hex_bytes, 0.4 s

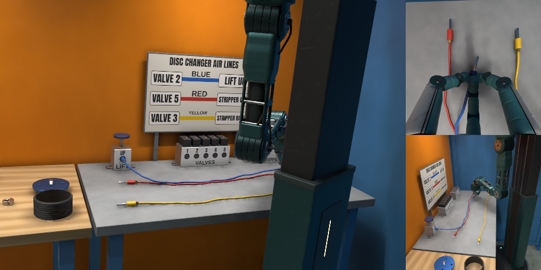R 375 453 1431, 41 91 12, -15 19 -97, 10, tips 0 -18 152, 10 6 151, 10 -6 134. Base. Camera 1356, 2 24 97, 100 -8 0

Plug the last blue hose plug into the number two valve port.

5B484D6B194B75C4FBFFF800800800800800800800800800800800800
